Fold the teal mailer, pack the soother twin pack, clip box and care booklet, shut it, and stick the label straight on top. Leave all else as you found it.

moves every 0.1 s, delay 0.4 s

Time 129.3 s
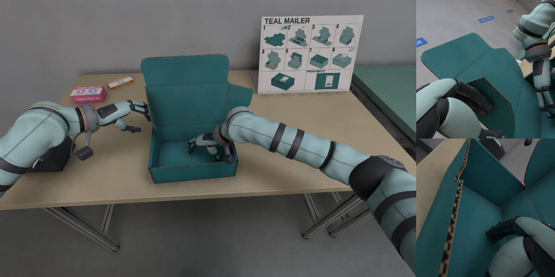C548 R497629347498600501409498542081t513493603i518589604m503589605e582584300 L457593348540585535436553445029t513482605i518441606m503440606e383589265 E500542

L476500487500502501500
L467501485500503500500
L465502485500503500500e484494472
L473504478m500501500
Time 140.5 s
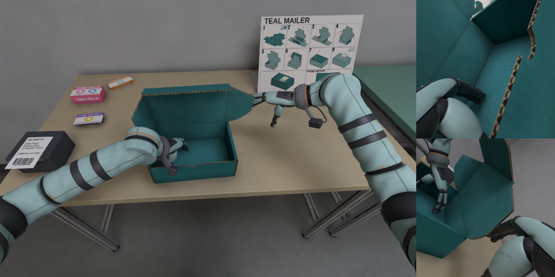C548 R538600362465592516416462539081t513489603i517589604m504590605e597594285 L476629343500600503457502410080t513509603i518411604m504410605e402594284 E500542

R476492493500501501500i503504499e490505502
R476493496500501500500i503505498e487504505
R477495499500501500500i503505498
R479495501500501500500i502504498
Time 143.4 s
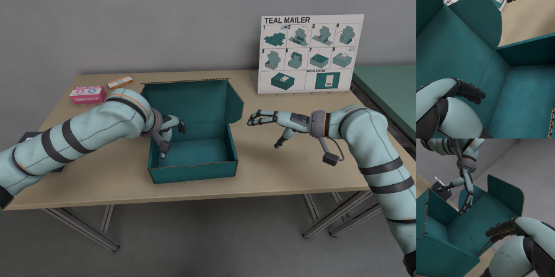C548 R538598342452585524424447538081t513489603i518589604m503590605e604605265 L477604339500600500457500410080t513510603i518411604m504411605e400580291 E500542

R522494489492512492500 L472499461
R525493486491514491500 L464498461e464496467
R526493486492514492500 L459498469e464493463
R526494488492514492500 L453499483e463487458
R526494489491514491500 L447499493e465482454
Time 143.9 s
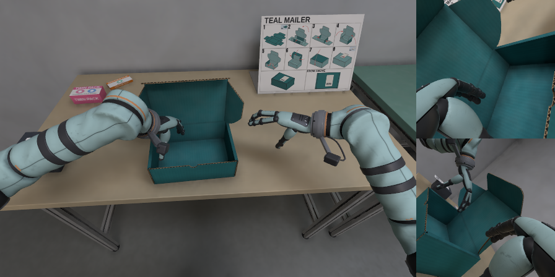C549 R540598341455586523424450542081t513489603i518589604m503590605e606603264 L474604335500600500457500410080t513510603i518411604m504411605e396580288 E500542

R526494489490514491500 L445499493e468477450
R526494488491514491500 L445499491e473473449
R526493488491514491500 L446499497e481473456
R526493488491514491500 L448499505500498500500e488479466
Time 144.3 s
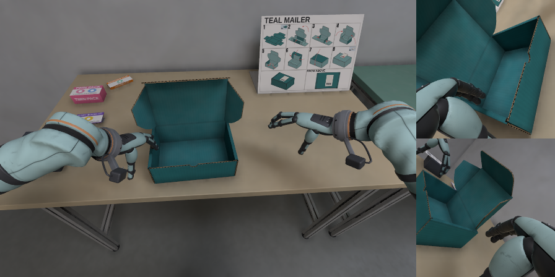C548 R553595336471594520430466563081t513489603i518589604m503590605e617594259 L456603323500600501456501410080t513510603i518411604m504411605e380576272 E500542

R527494489491514491500 L449499515501493500500
R525495490492513492500 L451499522503488501500
R515496494495507495500 L453499527504485501500
R505498497498502498500 L456499530504484501500
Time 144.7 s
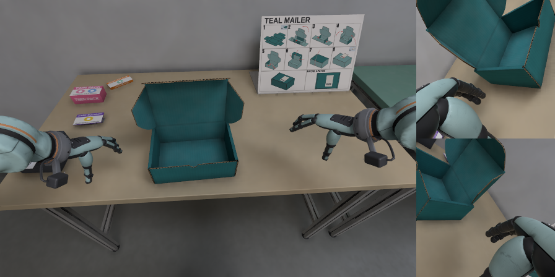C548 R565593331488599510443485581081t513489603i518589604m503590605e626582255 L432603321500600500456500410080t513510603i518411604m504411605e368565250 E500542

L462499536504483501500
L468499543505483501500
L472499546505483501500
L475499547505483501500
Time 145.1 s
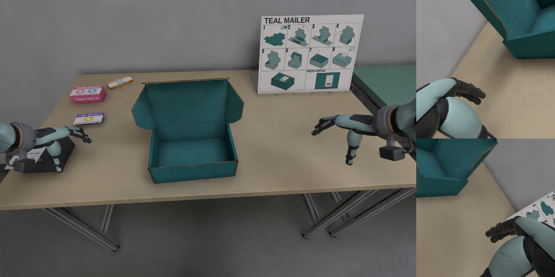C548 R575592327500600501457499590081t513489603i518589604m503590605e631570252 L411603331501600504471504404080t513510603i518411604m504411605e366561243 E500542

L477498548505483501500
L477498548505483501500
L477498548505483501500
L477498549505483501500
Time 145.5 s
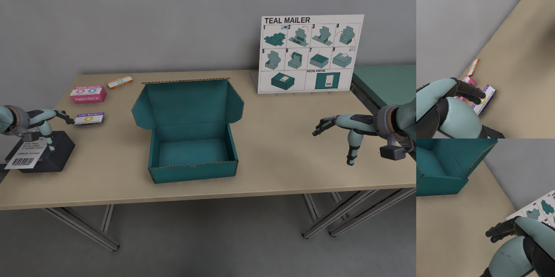C548 R575592326500600500457500590081t513489603i518589604m503590605e632569252 L395603349499600509495509401080t513510603i518411604m504411605e369567252 E500542

L477498549505483501500
L479498545505484502500
L490498528504490502500
hold
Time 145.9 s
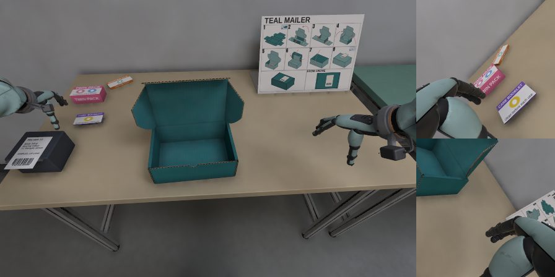C548 R575592326500600500457500590081t513489603i518589604m503590605e631569252 L383603370496599514520515403080t513509603i518411604m504411605e377573269 E500542

L502496500
L501497499
hold
hold
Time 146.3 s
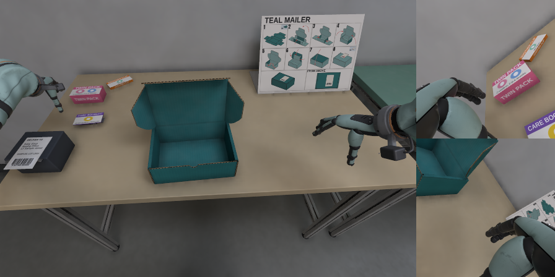C549 R575592326500600500457500590081t513489603i518589604m503590605e631569251 L374604388493598518540519410080t513509603i518411604m504411605e389573284 E500542

B500507495
B500520485
B499533475
B499544467
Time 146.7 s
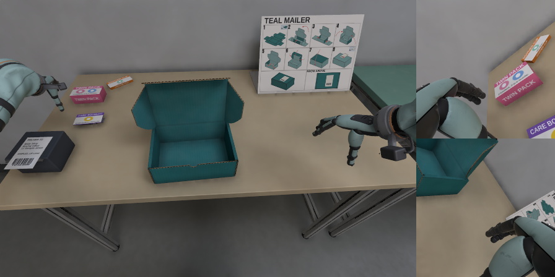C548 R575592326500600500457500590081t513489603i518589604m503590605e632569252 L374603388492598519540521411080t513509603i518411604m504411605e390573285 E500542

B500553460
B500558456
B500560455
B501559456
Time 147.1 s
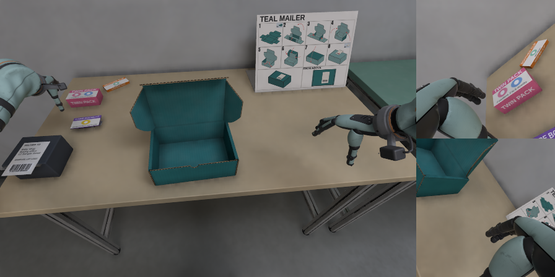C548 R574592326499600500457500590081t513489603i518589604m503590605e629569252 L373602388491598519540521411080t513509603i518411604m504411605e387573285 E500542

B501554459
B500546466
B499535474
B499521484
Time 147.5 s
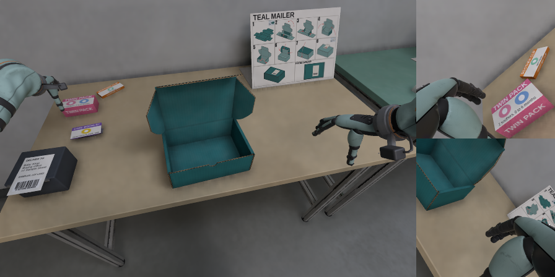C548 R575592326500600500457500590081t513489603i518589604m503590605e632569252 L375603389492598519540521411080t513509603i518411604m504411605e390573286 E500542

B500508493
hold
hold
hold
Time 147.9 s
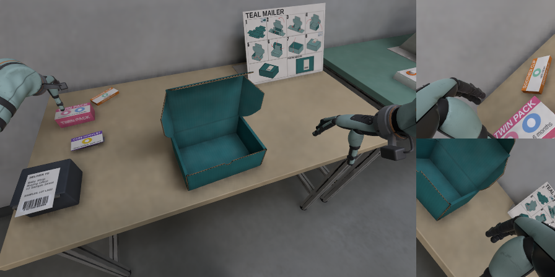C548 R576591326501600500457500590081t513489603i518589604m503590605e633569252 L375604389492598519540520411080t513509603i518411604m504411605e392573285 E500542

hold
hold
hold
hold
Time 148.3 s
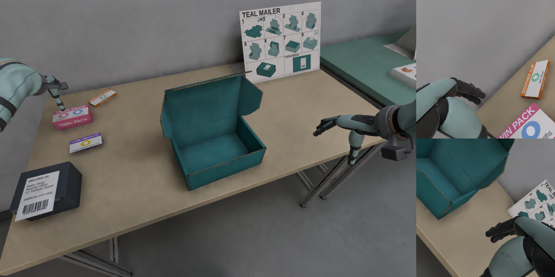C548 R575592326500600500457500590081t513489603i518589604m503590605e631569252 L375603389491598519540521411080t513509603i518411604m504411605e389573285 E500542

hold
hold
hold
L501499498
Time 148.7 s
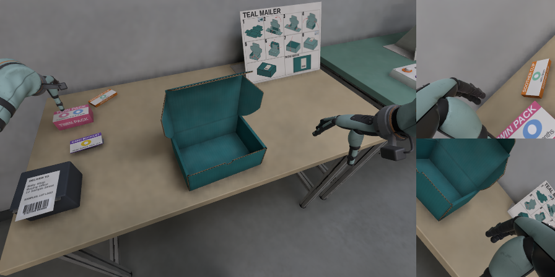C548 R575592326500600500457500590081t513489603i518589604m503590605e632569252 L375603388492598519540521411080t513509603i518411604m504411605e390573285 E500542

hold
hold
hold
L498520502500501500500
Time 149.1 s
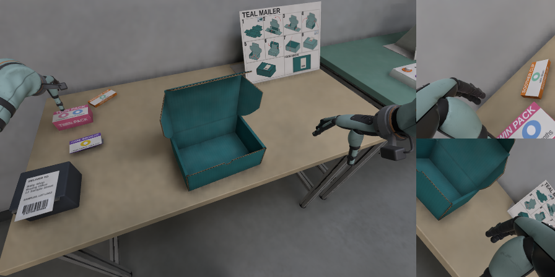C548 R575592326500600500457500590081t513489603i518589604m503590605e631569252 L374603388492598519540521411080t513509603i518411604m504411605e389573285 E500542

L496540504500502500500
L497541502500502500500
L499533499
L500522498
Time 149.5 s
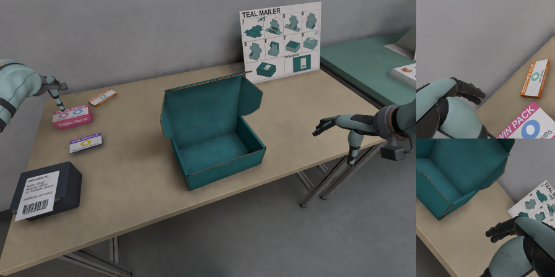C548 R575592326500600500457500590081t513489603i518589604m503590605e631569252 L375604389492598519540521411080t513509603i518411604m504411605e389573285 E500542

L501514498501500501500
L501506498
hold
hold
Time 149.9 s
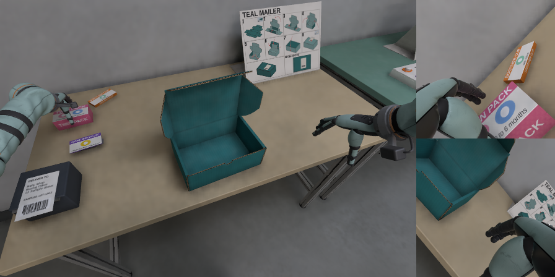C548 R575592326500600500457500590081t513489603i518589604m503590605e632569252 L374622389492598519538520410080t513509603i518411604m504411605e394578286 E500542

Lt500495501i500509501m500505500
hold
Li500508501m500505500
Li500506501m500505500
Lt500498500i500506500m500505500
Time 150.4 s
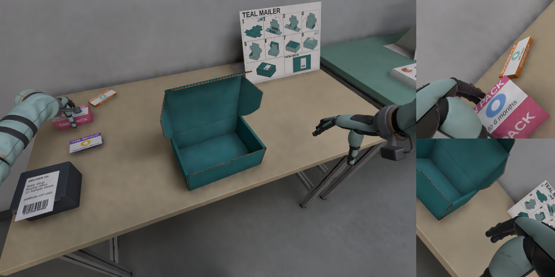C548 R575592326500600500457500590081t513489603i518589604m503590605e631569252 L374624390491598519538521410080t513509603i518412604m504412605e395580287 E500542

Lm500505500
Lt499498500i500504500m500505500
Lt499498499i500505500m500505500
Lt500496500i500505500m500505500
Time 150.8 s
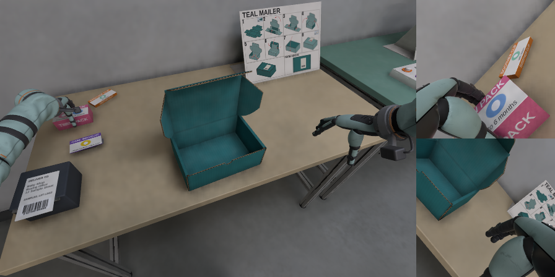C548 R575592326500600500457500590081t513489603i518589604m503590605e631569252 L374624390492598519538521410071t513505604i517422606m504418605e395580287 E500542

Li500505500m500505500
Lt500501500i500499500m500505500
Li500499500m500505500
Lm500505500
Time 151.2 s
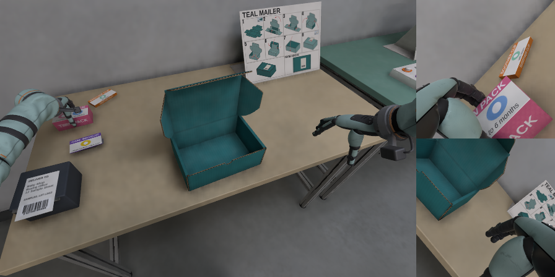C548 R575592326500600500457500590081t513489603i518589604m503590605e631569252 L374624390492598519538521410062t513501605i517428605m504425605e395580287 E500542

Lt500496501i500502500m500501500
Lt500488501i500507500m500501500
Lt501482500i500511499m500503499
L500499499t501482500i500510499m500505499
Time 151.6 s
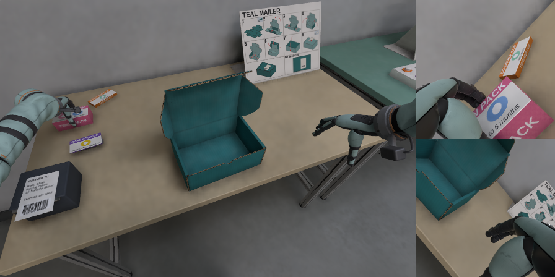C548 R575592326500600500457500590081t513489603i518589604m503590605e631569252 L374624390492598519538521410060t513502604i517428605m504430605e395580287 E500542

Li500511499m500507499
L500496499
L500493499
L500484498
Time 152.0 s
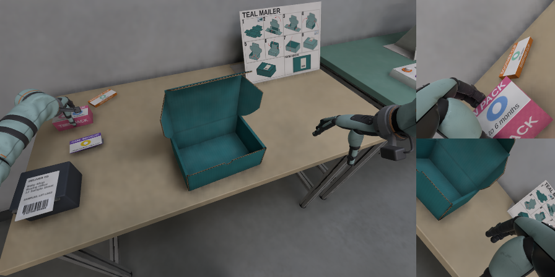C548 R575592326500600500457500590081t513489603i518589604m503590605e631569252 L374624390491598519538521410056t513499605i518431605m504430605e395580287 E500542

L500471498
L500460498
L501453499
L501460499
L500480499
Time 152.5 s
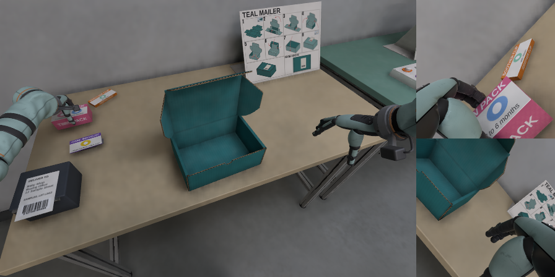C548 R575592326500600500457500590081t513489603i518589604m503590605e631569252 L374621390491598519538521410055t513499605i518431605m504430605e394579286 E500542

hold
hold
hold
Le498492501
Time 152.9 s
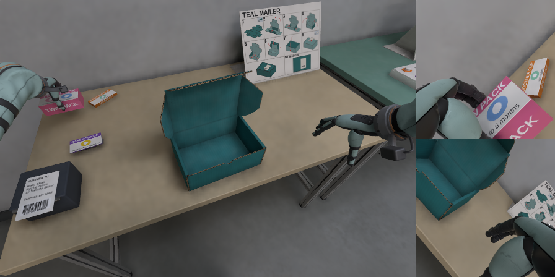C548 R575592326500600500457500590081t513489603i518589604m503590605e631569252 L374604390491598520538521410055t513499605i518431605m504430605e391573286 E500542

L501497498e493483500
Le492479500
Le494478501
L500498499e496478502
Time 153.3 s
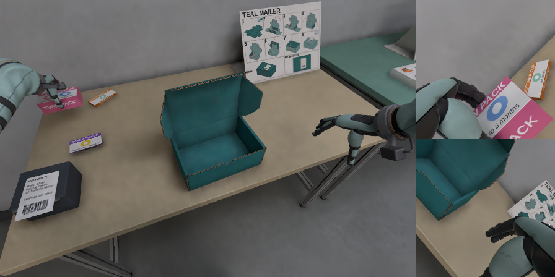C548 R575592326500600500457500590081t513489603i518589604m503590605e631569252 L374603390492598519538521410055t513499605i518431605m504430605e391573286 E500542

Le498478503
Le500479504
Le501479504
Lt499483500e503480505
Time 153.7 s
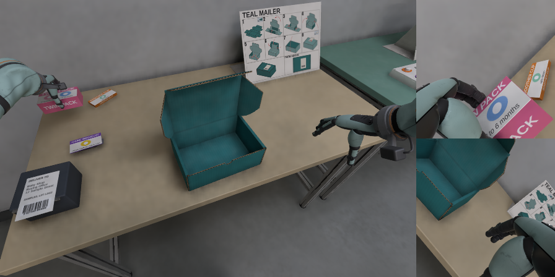C548 R575592326500600500457500590081t513489603i518589604m503590605e631569252 L374603390491598519538521410055t513499605i518431605m504430605e387564286 E500542

Le505480507
Le506481506
Le507483506
Le508483506
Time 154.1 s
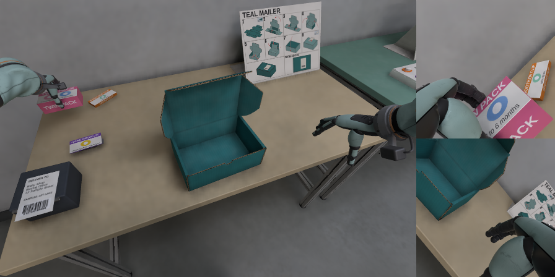C548 R575592326500600500457500590081t513489603i518589604m503590605e631569252 L374603390491598520538521410055t513499605i518431605m504431605e386554286 E500542

L500498498
Le504496504
Lt502484500
hold
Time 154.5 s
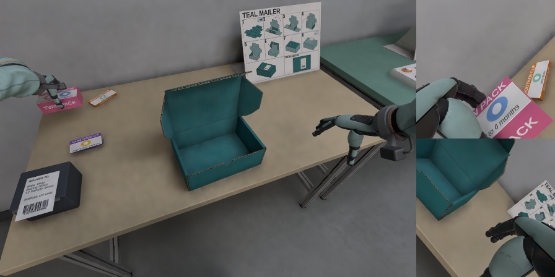C548 R575592326500600500457500590081t513489603i518589604m503590605e631569252 L374603390492598520538521410055t512499605i518431605m504430605e388546288 E500542

hold
L512484485
L524470471
L528464465
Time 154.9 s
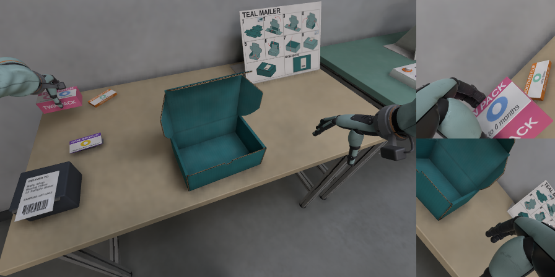C548 R575592326500600500457500590081t513489603i518589604m503590605e631569252 L374603390492598520538521410055t512499605i518431605m504430605e389542289 E500542

L528464465
L528465466499500499500
L528466467
L528465467
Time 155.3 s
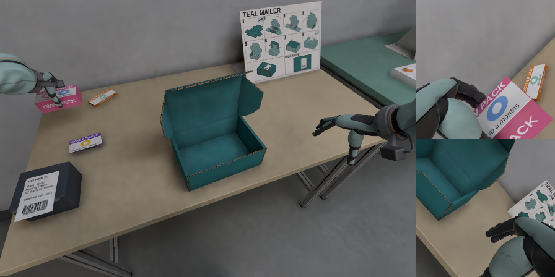C549 R575592326500600500457500590081t513489603i518589604m503590605e632569251 L379597384491598520538522410055t513499605i518431605m504431605e385536283 E500542

L528464466
L528465466
L528464466
L528464467
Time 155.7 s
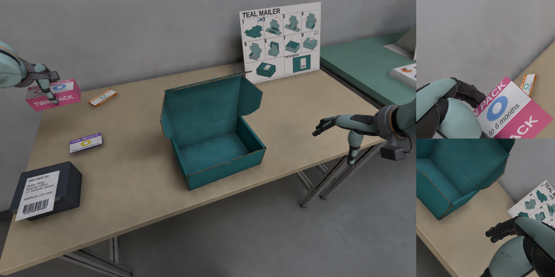C548 R575592326500600500457500590081t513489603i518589604m503590605e631569252 L391582370491598520538522410055t513499605i518431605m504431605e379527271 E500542

L528465467
L527465467
L528465467
L532468467e506485497
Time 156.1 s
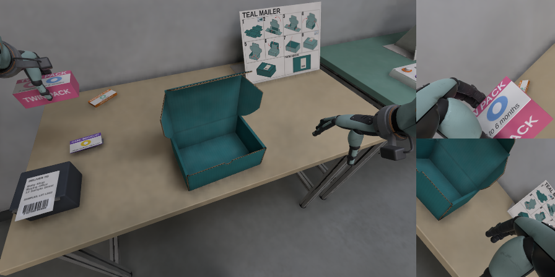C548 R575592326500600500457500590081t513489603i518589604m503590605e631569252 L403567355492598520538522410055t513499605i518431605m504431605e376522261 E500542

L536472468t499483500i499510499e509482502
L542480472e514480511
L547488476
L550494479
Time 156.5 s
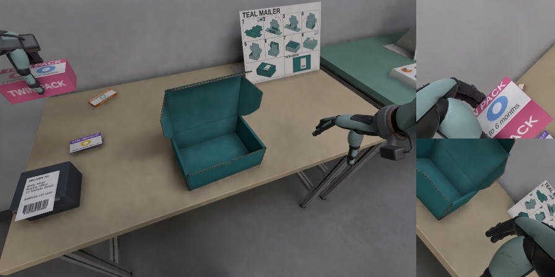C548 R575592326500600500457500590081t513489603i518589604m503590605e631569252 L415553341492598520538522410055t513499605i518431605m504431605e376518256 E500542

L551497481
L551498481
L551498480
L551498480
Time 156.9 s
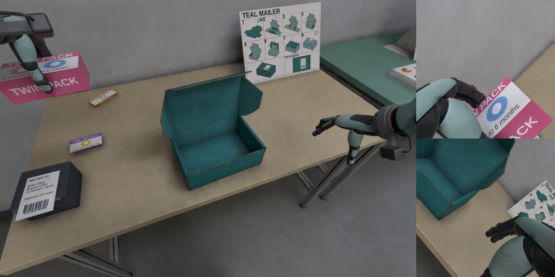C548 R575592327500600500457500590081t513489603i518589604m503590605e631569252 L433545329492598520538522410055t512499605i517431605m504431605e381509260 E500542

L550498480
L550499480
L550501482
L549507488
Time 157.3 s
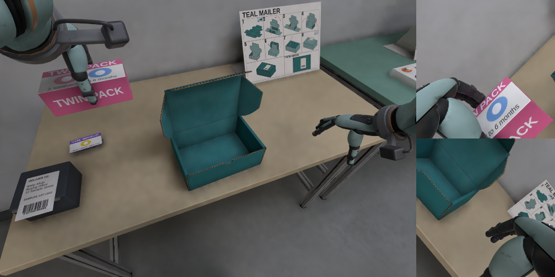C548 R575592326500600500457500590081t513489603i518589604m503590605e631569252 L455544321491598520538521410055t512499605i517431605m504431605e397497269 E500542

L545515496
L534527509500500499500t501484500
L523537520
L516542526e524528534
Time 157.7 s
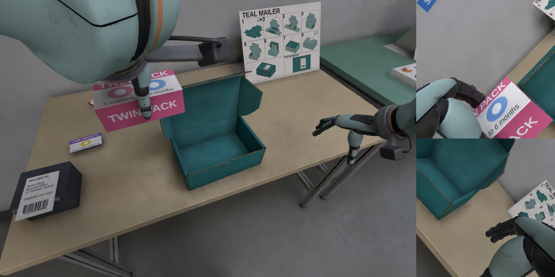C548 R575592326500600500457500590081t513489603i518589604m503590605e631569252 L478545313491598519538521410055t512499605i517431605m504431605e420485274 E500542

L514542527e521532534
L514542527e520534531
L515542526
L515543526
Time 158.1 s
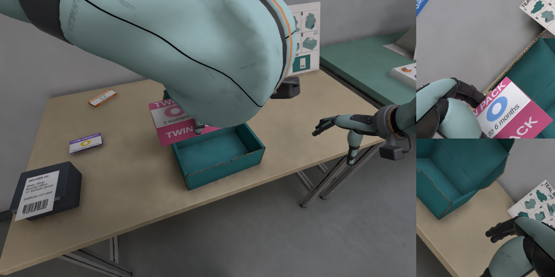C548 R575592327500600500457500590081t513489603i518589604m503590605e630569253 L494556317491598519539521410055t512499605i517431605m504431605e439486282 E500542

L514543527
L513542527
L512539525
L507524515
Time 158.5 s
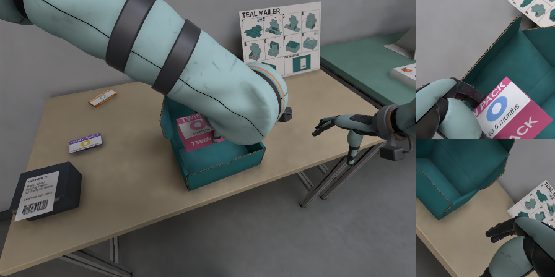C548 R575592326500600500457500590081t513489603i518589604m503590605e631569252 L501576328491598519539521410055t512499605i517431605m504431605e450500294 E500542

L501507505
hold
hold
hold
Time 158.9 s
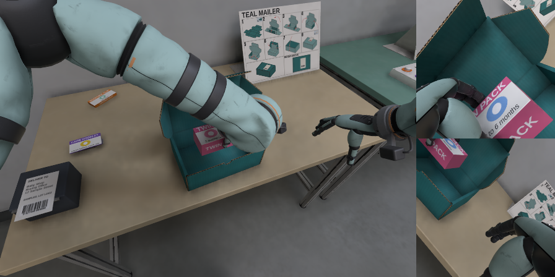C548 R575592326500600500457500590081t513489603i518589604m503590605e631569252 L508595340491598519539521410055t512499605i517431605m504431605e458517302 E500542

hold
L498499500
L498498500
hold
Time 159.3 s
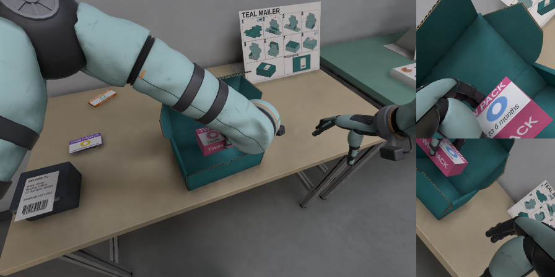C548 R575592326500600500457500590081t513489603i518589604m503590605e631569252 L509597341492598519539521410055t512499605i517431605m504431605e458519303 E500542

hold
hold
L498508504
L497520508
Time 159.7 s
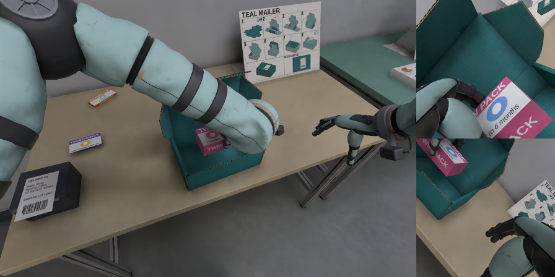C548 R575592326500600500457500590081t513489603i518589604m503590605e631569252 L508597342492598519539521410055t512499605i517431605m504431605e458519303 E500542

L497531507e501529509
L497538504e504532508
L497541503e506533506
L497539502
L498528500
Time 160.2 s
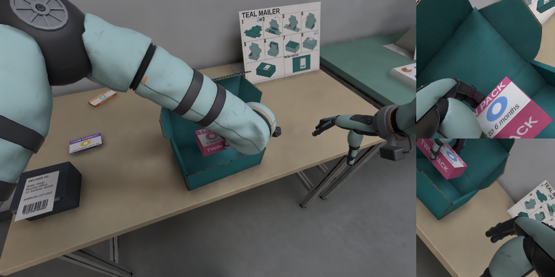C548 R575592326500600500457500590081t513489603i518589604m503590605e631569252 L508601344492598519539521410055t512499605i517431605m504431605e458523305 E500542

L499515499
L499505499
hold
hold
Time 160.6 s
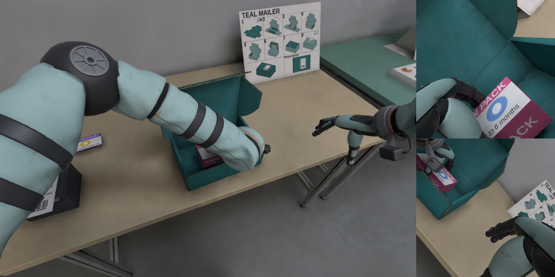C548 R575592326500600500457500590081t513489603i518589604m503590605e631569252 L507619346491598519539521410055t512499605i517431605m504431605e460537308 E500542

hold
L499499499
Lt500492501i500505500m500503500
Lt501500500i500501500m500501500
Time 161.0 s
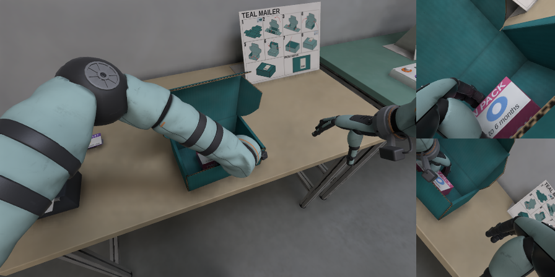C548 R575592326500600500457500590081t513489603i518589604m503590605e631569252 L507624346492598519539521410055t512499605i517431605m504431605e461540308 E500542

Lt500501500i500499500m500499500
Lt500501500i500498500m500498500
Lt500501500i500498500m500497500
Lt500502500i500497500m500497500
Lt500507499i500489500m500489500
Lt500506500
Lt500503500
Lt500498501
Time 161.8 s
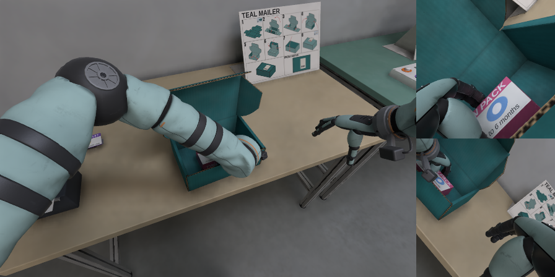C548 R575592326500600500457500590081t513489603i518589604m503590605e631569252 L507624346492598519539521410061t512502605i517429605m504428606e461540308 E500542

L499493499t500496501
L499484499
L500473497t500498500
L501463493
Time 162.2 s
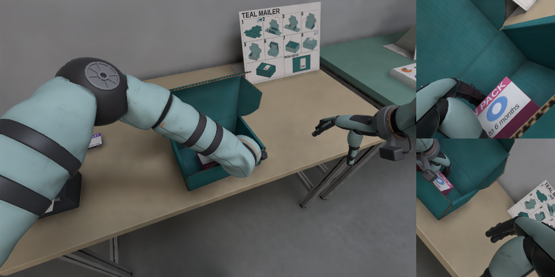C548 R575592326500600500457500590081t513489603i518589604m503590605e631569252 L507624346492598519539521410077t512508604i517418605m504418606e461540308 E500542

L502458491
L503456491
L502466493
L500484496
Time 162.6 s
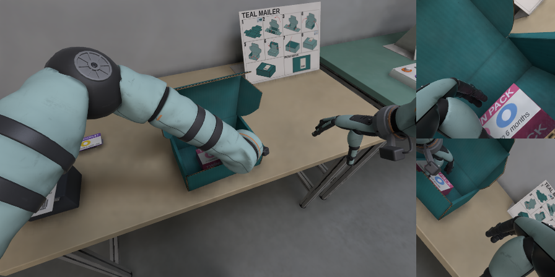C548 R575592326500600500457500590081t513489603i518589604m503590605e631569252 L507618346492598519539521410074t513504605i517418605m504417606e460536307 E500542

L499495499
hold
hold
B500500497
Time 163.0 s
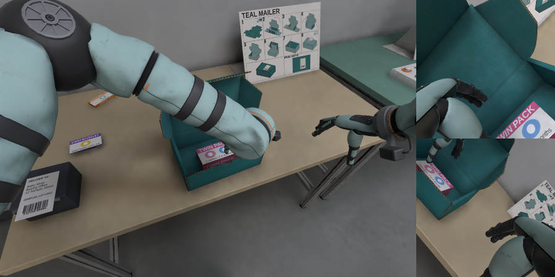C548 R575592326500600500457500590081t513489603i518589604m503590605e631569252 L509601343492598520538521410074t513504605i517418605m504417606e458523305 E500542

B502501489
B503503477
B505504464
B506505453
